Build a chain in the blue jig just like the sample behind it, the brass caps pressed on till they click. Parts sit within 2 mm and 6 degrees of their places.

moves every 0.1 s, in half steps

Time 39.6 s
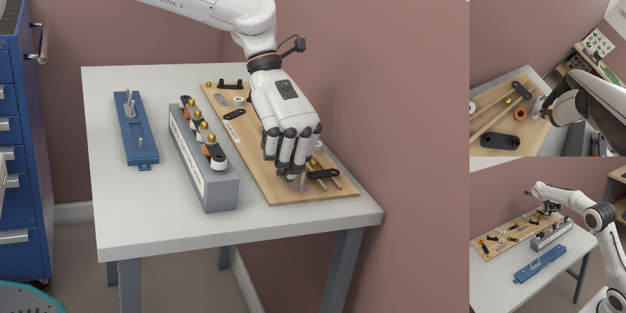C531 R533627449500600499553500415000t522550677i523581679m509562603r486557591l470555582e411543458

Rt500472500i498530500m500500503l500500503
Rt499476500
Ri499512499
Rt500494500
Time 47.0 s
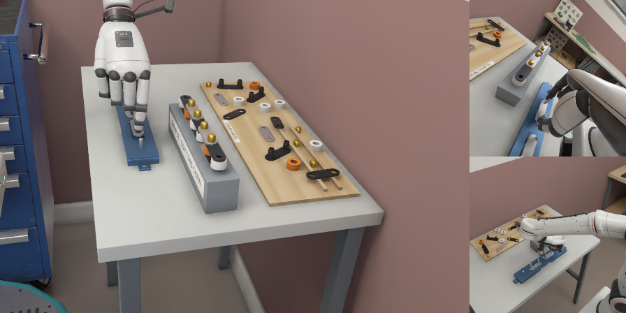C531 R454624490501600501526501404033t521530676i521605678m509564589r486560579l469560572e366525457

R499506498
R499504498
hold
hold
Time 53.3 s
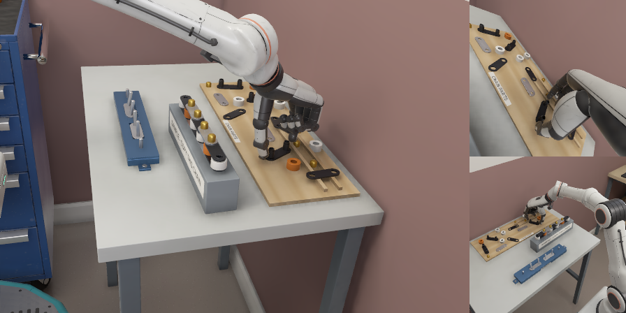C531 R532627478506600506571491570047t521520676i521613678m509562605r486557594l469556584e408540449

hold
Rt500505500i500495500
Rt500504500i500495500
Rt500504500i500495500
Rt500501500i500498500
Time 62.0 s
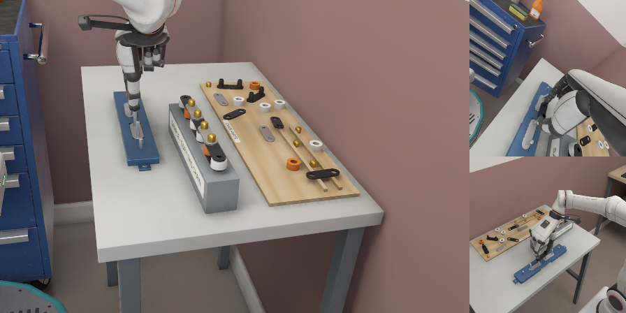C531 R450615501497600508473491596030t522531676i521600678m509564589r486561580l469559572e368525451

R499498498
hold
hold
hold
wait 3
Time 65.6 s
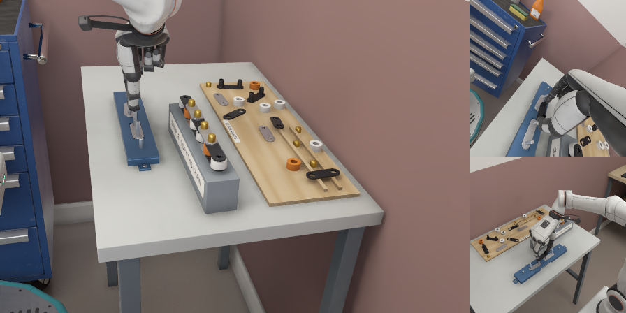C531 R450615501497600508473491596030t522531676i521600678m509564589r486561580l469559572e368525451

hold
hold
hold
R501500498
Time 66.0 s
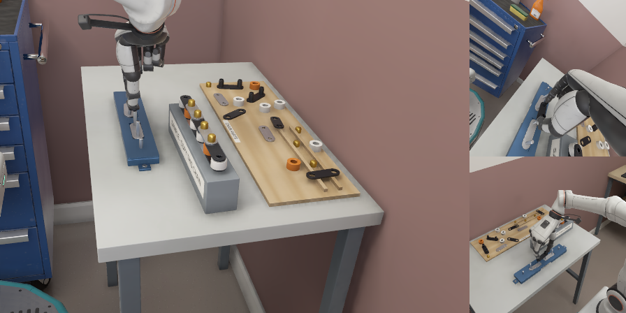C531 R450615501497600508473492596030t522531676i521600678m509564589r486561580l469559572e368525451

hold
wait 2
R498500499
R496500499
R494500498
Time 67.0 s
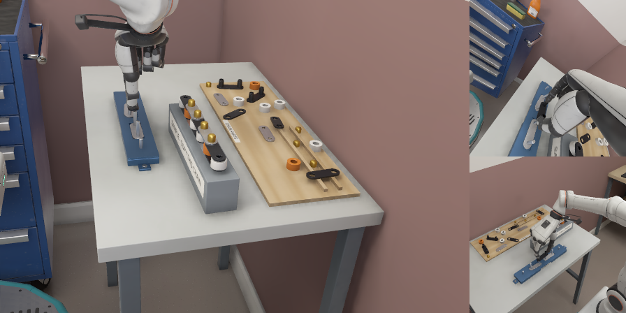C531 R450615500497600508475491596030t522531676i521601678m509564589r486561580l469559572e367525450

R502500501500490500500
R504500501500490500500
R501500502500498500500
R499500502498506499500
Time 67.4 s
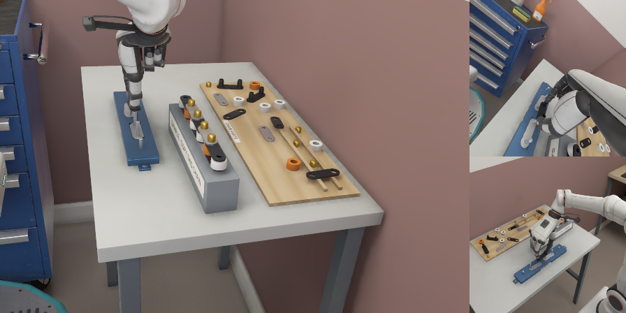C531 R451615501497600508470491595030t522531676i521600678m509564589r486561580l469559572e370525451

R498500501498510499500
R498500501500510500500
R496500501500502500500
R494500500501494498500
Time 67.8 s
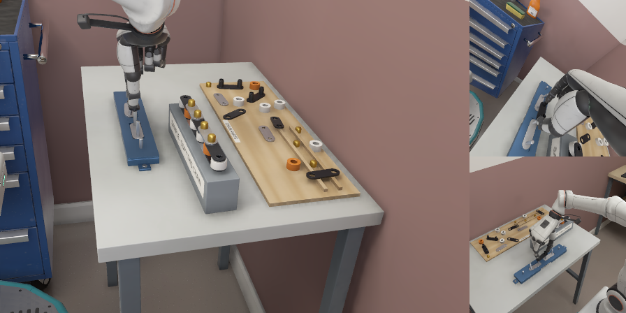C531 R450615501497600508476492597030t522531676i521600678m509564589r486561580l469559572e368525451

R496500499501490498500
R496500499500490500500
R497500497499498502500
R497500497499506502500
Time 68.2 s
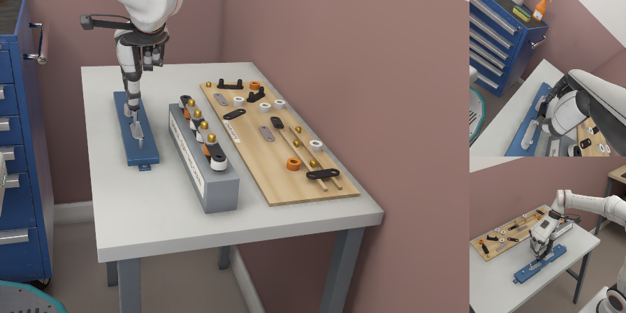C531 R450615501497600508470492595030t522531676i521600678m509564589r486561580l469559572e369525451

R499500498
R502500499
hold
hold
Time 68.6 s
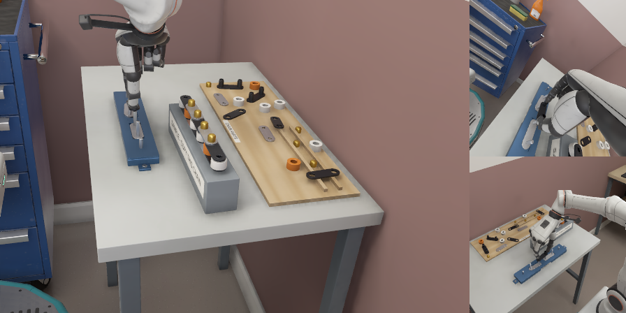C531 R450615501497600508473492596030t522531676i521600678m509564589r486561580l469559572e368525451

hold
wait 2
R498502499
R498506499
R501512498
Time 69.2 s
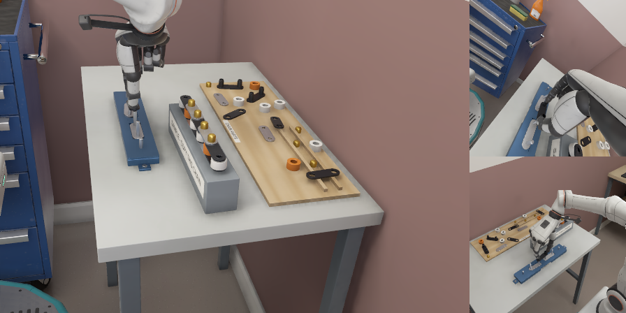C531 R450615501497600508473491596030t522531676i521600678m509564589r486561580l469559572e368525451

R501498498
hold
hold
hold
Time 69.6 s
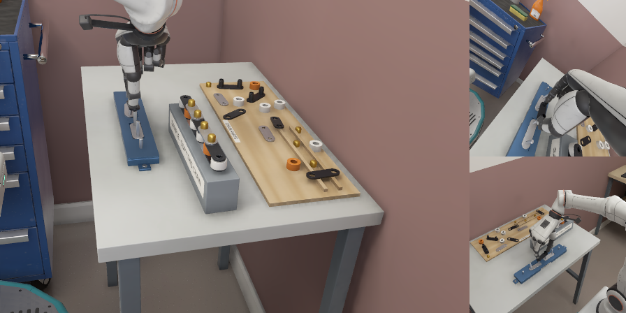C531 R450615501497600508473492596030t522531676i521600678m509564589r486561580l469559572e369525451

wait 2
R498496499
R498494499
R498488499
R498484499
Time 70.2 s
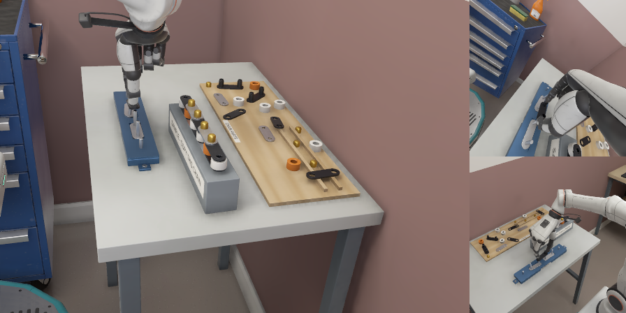C531 R450613501497600508473492596030t522531676i521601678m509564589r486561580l469559572e368525451

R501486498
R501488498500502500500
R502490499500512500500
R506490502500524500500
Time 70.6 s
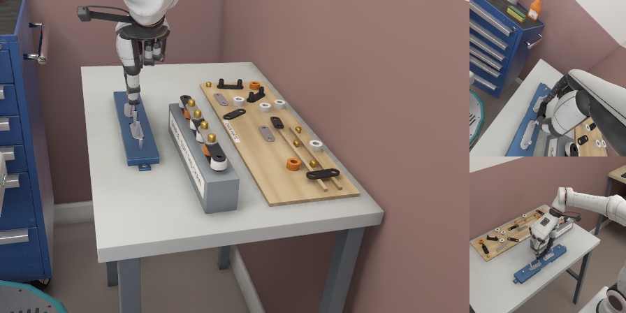C531 R450611501497600508476492597030t522531676i521601678m509564589r486561580l469559572e366525450

R506492502501534498500
R506492500501540498500
R509490498501544498500
R511490499501550498500
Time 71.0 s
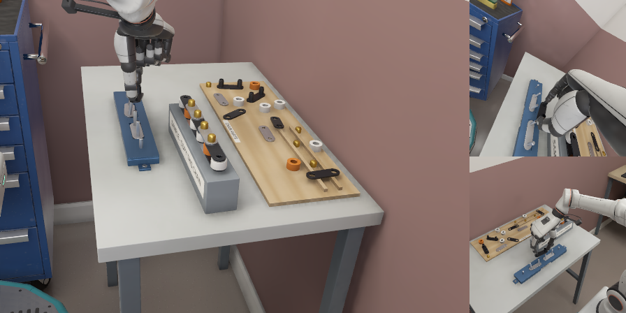C531 R452610501499600508505492600030t522531676i521601678m509564589r486561580l469559572e358524449

R509492498501554498500
R509492498501558498500
R509490496501562496500
R508492494499562496500
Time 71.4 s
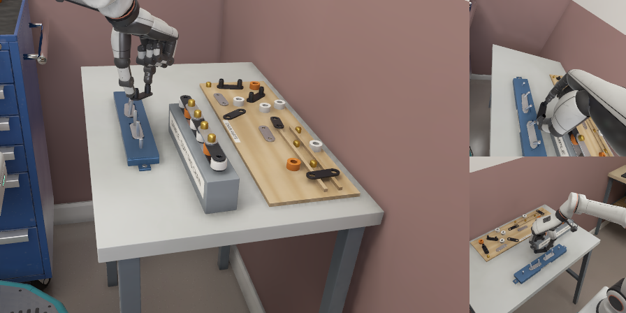C531 R455608501502600508546492589030t522531676i521601678m509564589r486561580l469559572e344525447

R506494493499558496500
R506494493499550496500
R504494493499546498500
R504496493499542498500
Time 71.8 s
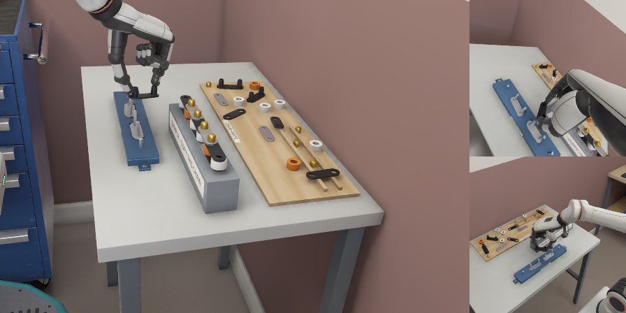C531 R456608499504600506577493564030t522531676i521601678m509564589r486561580l469559572e334527443

R504496493499540498500
R504496493499538498500
R504496493499538498500
R505498491499540498500
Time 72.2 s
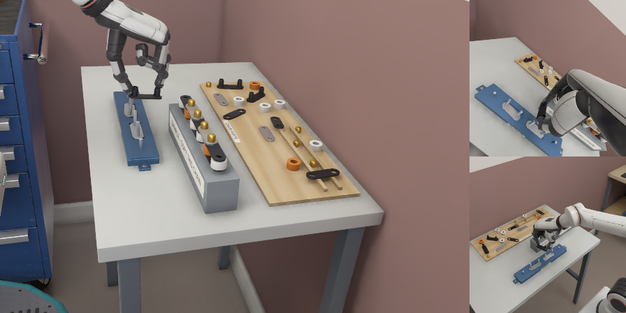C531 R457607498506600505592492538030t522531676i521601678m509564589r486561580l469559572e331529438

R503500490496540499500
R503500490496540499500
R503500488499544498500
R502500484501550496500
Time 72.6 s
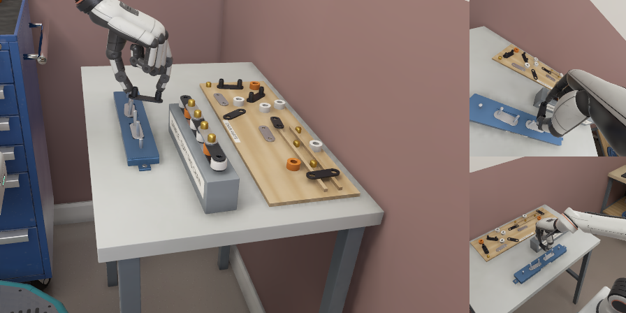C531 R458607496508600503599492508030t522531676i521601678m509564589r486561580l469559572e333528435

R503502482502556494500
R501504480500562494500
R502504478500566492500
R500504475500566492500
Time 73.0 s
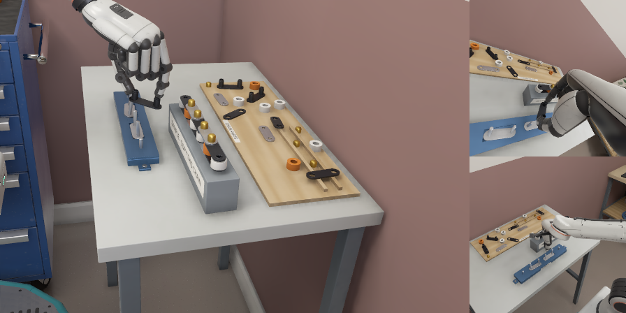C531 R458608491513599501592488463030t522531676i521601678m509564589r486561580l469559572e339527435

R499506475498566491500
R499508475498562493500
R499508475497558495500
R498508477495554497500
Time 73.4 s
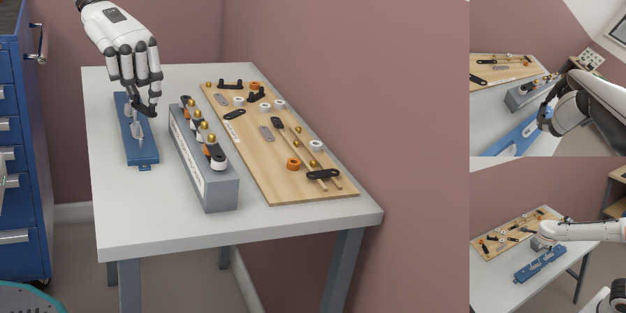C531 R458609486518598494565484426030t522531676i521601678m509564589r486561580l469559572e349525442

R496510476495552497500
R496510478495546497500
R497508479497542497500
R499506481497536497500
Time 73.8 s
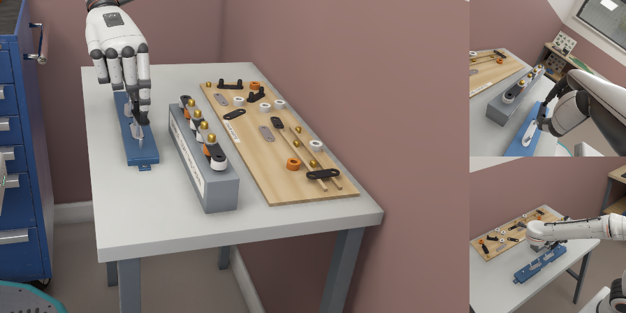C531 R457611481518597486535481408030t522531676i521601678m509564589r486561580l469559572e358524451

R496506482496528499500
R496504491498516499500
R499500496
hold
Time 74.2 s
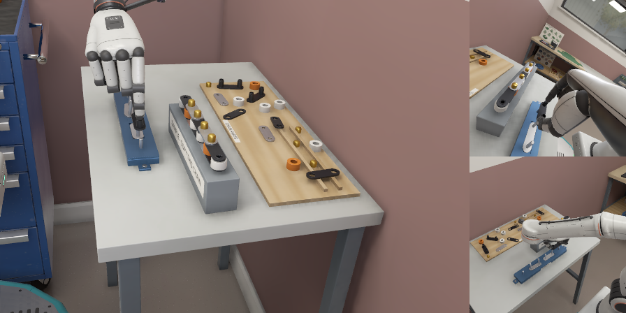C531 R457612479517597483522479405030t522531676i521601678m509564589r486561580l469559572e362524454

hold
hold
R501504498499500502500
R502508499
R502510499499500502500
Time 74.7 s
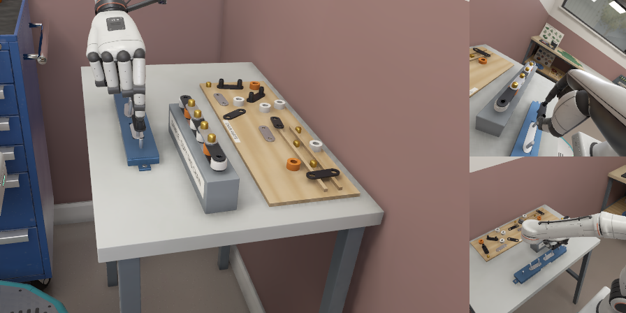C531 R457613479516597482522479405030t522531676i521601678m509564589r486561580l469559572e363524455

R501510498
R501510498
R499510498
R498508499
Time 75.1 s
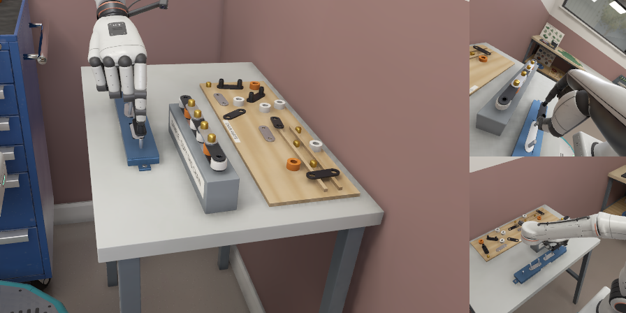C531 R457616479515597482522479405030t522531676i521600678m509564589r486561580l469559572e364525456

R498508499
R501510498
R501510498
R501510498
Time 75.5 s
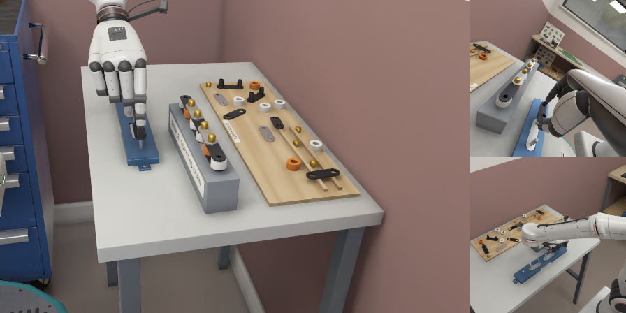C531 R458618479515597482522479405030t522531676i521601678m509564589r486561580l469559572e365525456

R499510498
R499510498
R501498498
R501492498
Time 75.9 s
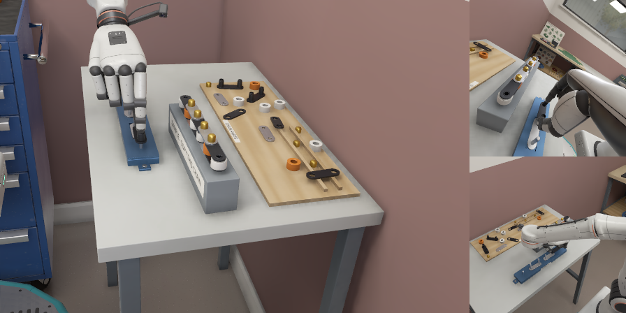C531 R457620479515597482522479405030t522531676i521600678m509564589r486561580l469559572e365525457

hold
hold
hold
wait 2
R499500498
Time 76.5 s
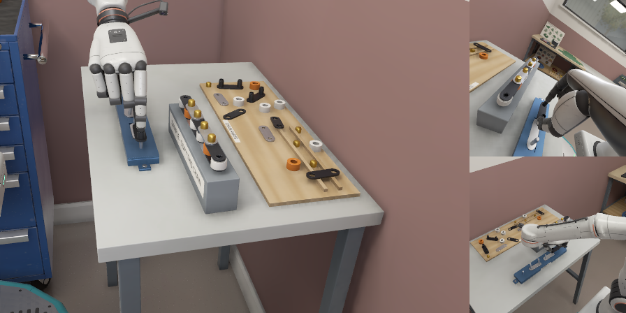C531 R458619479515597482522479405030t522531676i521600678m509564589r486561580l469559572e365525456

R498502499
R498506499
R499508498
R499508498
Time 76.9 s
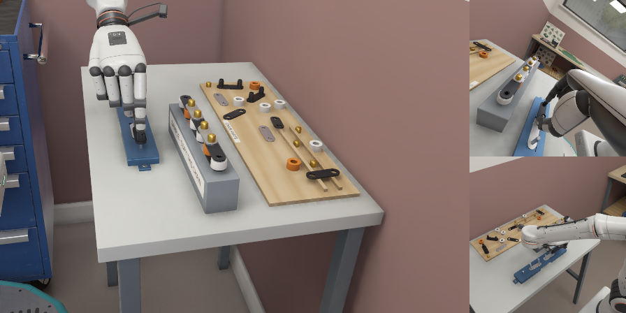C531 R457620479515597482522479405030t522531676i521600678m509564589r486561580l469559572e365525457

R499508498
R501510498
R501508498
R499508498
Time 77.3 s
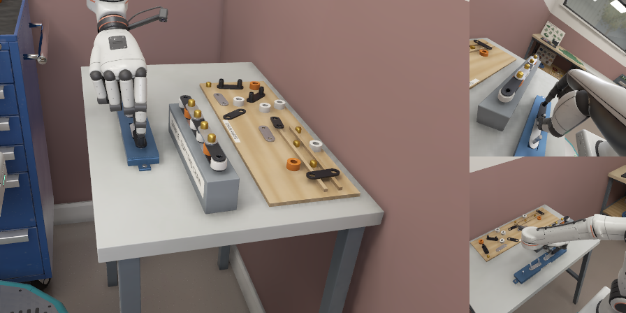C531 R457622479515597482522479405030t522531676i522600678m509564589r486561580l469559572e366525457

R499508498
hold
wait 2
R499500498t500505499i500495499
Rt500501500i500499500
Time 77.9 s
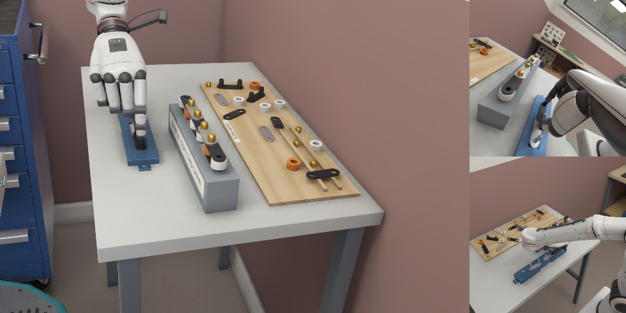C531 R457624479515597482522479405030t522531676i521600678m509564589r486561580l469559572e366525458

Rt500499500i500501500
Rt500499500i500502500
Rt500498500i500503500
Rt500498500i500503500
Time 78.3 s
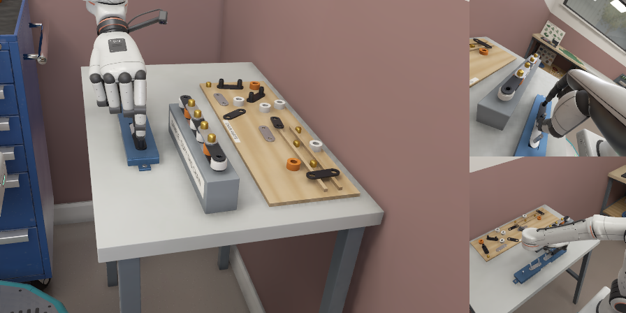C531 R457624479515597482522479405034t522529676i521603678m509564589r486561580l469559572e366525458

Rt500495500i500505500m500499505r500499502l500499502
Rt500497500m500498510r500499505l501497508
Rt500499500m500497511r500498505l501498505
Rm500500508r500497509l502497505
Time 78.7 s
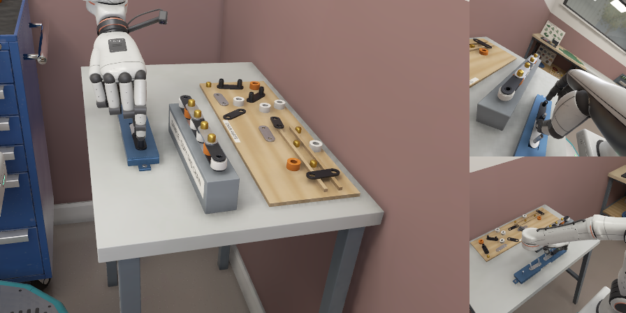C531 R457624479515597482522479405038t522525676i521607678m509562599r486559585l469557578e366525458

R500496500m500500506r500498507l501498504
R500494500r500499507
R499490498r500500503l501500502
R499484498m500500501r500500502l501500502
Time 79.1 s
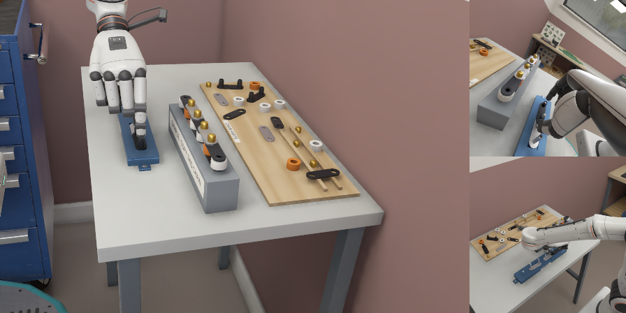C531 R457622479515597482522479405038t522526676i521607678m509561605r486557593l470555582e366525457

R501476498l500501502
R501470498
R500470500
R498476499
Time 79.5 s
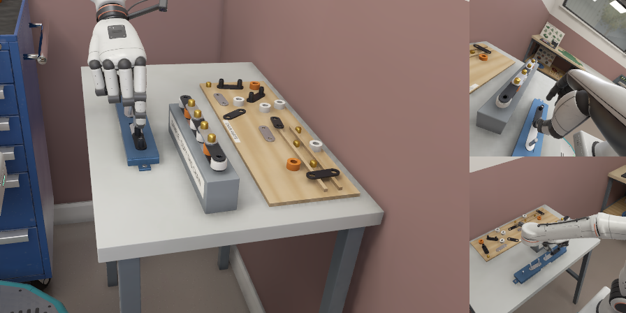C531 R457616479515597482522479405038t522526676i521607678m509561605r486557594l469555584e364525456

R497478510499500502500
R493474527503502505500
R486472552505504512500
R481478578508506517500
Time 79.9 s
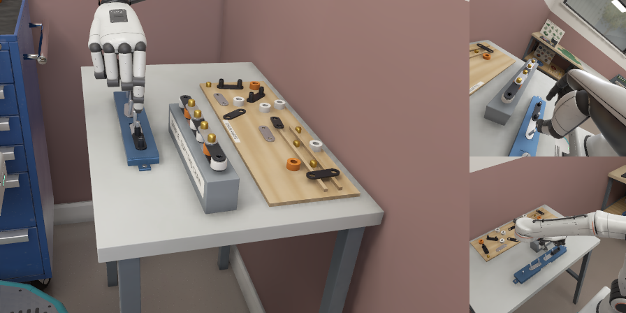C531 R455611487509598485521483404038t522526676i521607678m509561605r486557594l469555584e365525457

R478492596511508522500
R476506603512508524500
R477516593513506522500
R480522573512506518500
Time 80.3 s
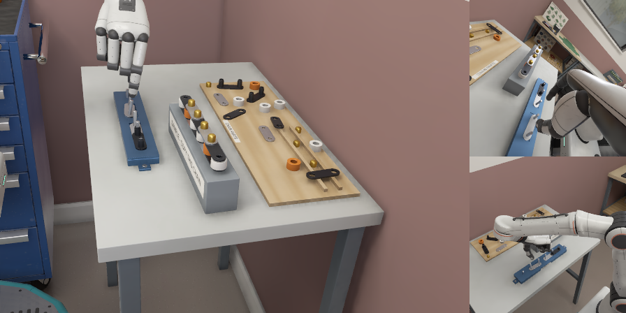C531 R450612507495599491518492402038t522526676i521607678m509561605r486557594l469555584e375528469

R486522550510504511500
R493518525507502506500
R497510505
hold
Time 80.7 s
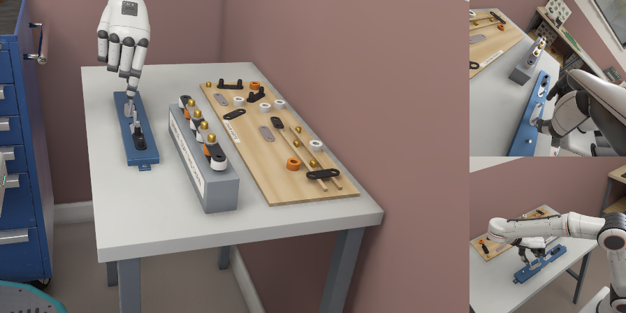C531 R447616514489599495516497401038t522526676i521607678m509561605r486557594l469555584e378530474

hold
hold
R501500498501500504500t500496500i500504499
R501502498500500506500
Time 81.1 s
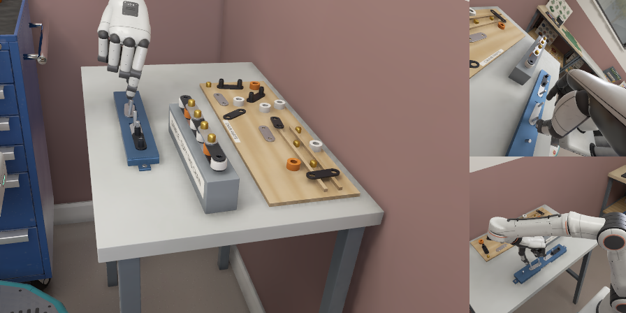C531 R447616514488599495516497401039t522525676i521608678m509561605r486557594l469555584e378530474

R501506496500500506500i500503500
R501512496500500506500
R501518498
R499524498
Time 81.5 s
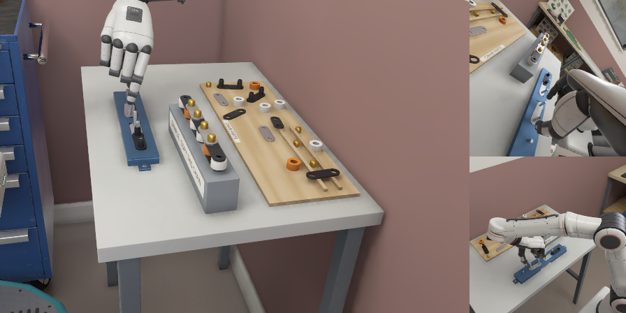C531 R448618514484599495516498401043t522522676i521611678m509562605r486557594l469555584e380531475

R499526498
R499524498
R499518498
R499510498
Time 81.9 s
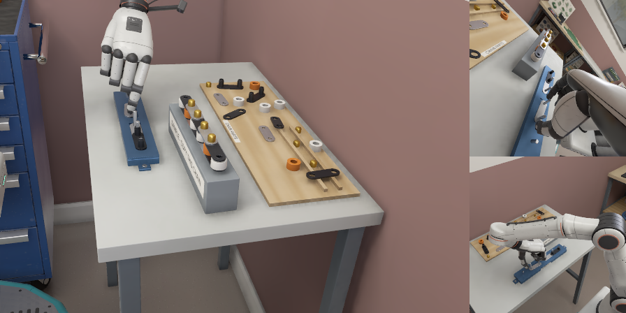C531 R448624514484599495517498401043t522522676i521611678m509562605r486557594l469555584e381532476

hold
hold
hold
Rt499506500i500495500
hold
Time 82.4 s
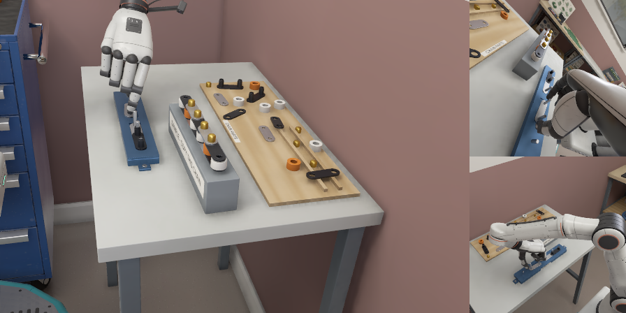C531 R448624514484599495517498401039t521525676i521608678m509562605r486557594l469555584e381532476

Rt500506500i500495500
Rt500504500i500495500
Rt500504500i500499500
Rt500502500i500497500
Rt501506499i501493499m500500497r500500497l501500498
Rt501509498i501489498m500499495r500500496l501501496
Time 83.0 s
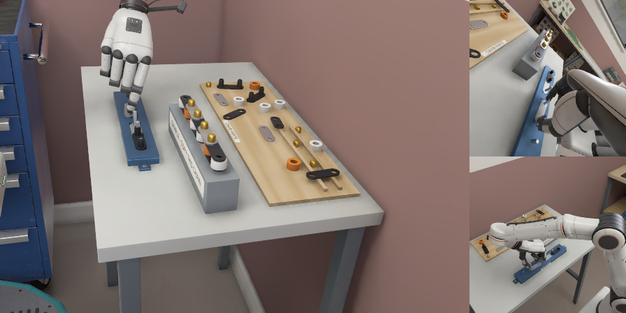C531 R448624514484599495517498401033t521529676i522605678m509562603r486557592l470556583e381532476

Ri501490498r500500496
Rt501510499i501490499m500500495r500500496l501501496
Rm500500495r500500496l501501497
Rm500500496r500501496l501501497
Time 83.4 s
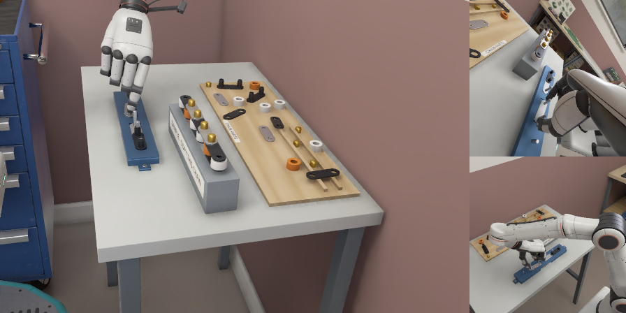C531 R448624514484599495517498401032t522529677i522604678m509561596r486557587l470557578e381532476

Rt500510498m500500496r500501496l500501497
R499496498501500498500i501490498m500500496r499501496l500501497
R499492498501498496500
R497490497504494493500m500501497r499501497l500501497
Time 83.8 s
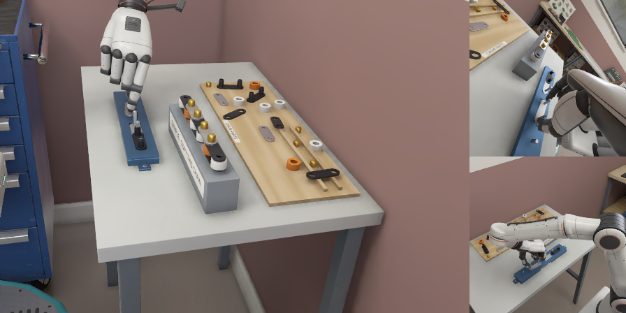C531 R448624514486599496518498402033t521529676i522604678m509561592r486558583l470558574e380531475

R495490497506490487500
R493490494507486483500m500502498r500502498l500501498
R495492495507486483500
R497496495506490487500
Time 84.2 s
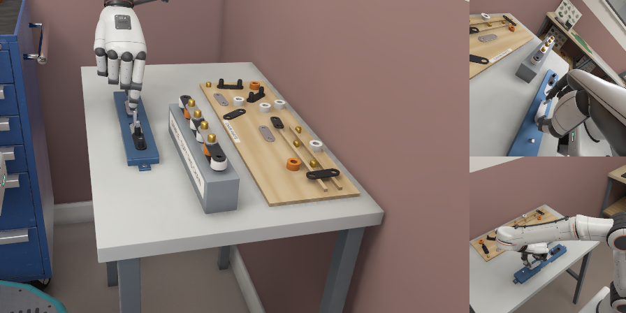C531 R447623514497600499526500403034t521529676i522604678m509563590r486560580l469560572e373528469

R497496497m500501499r500502499
hold
R501498498
hold
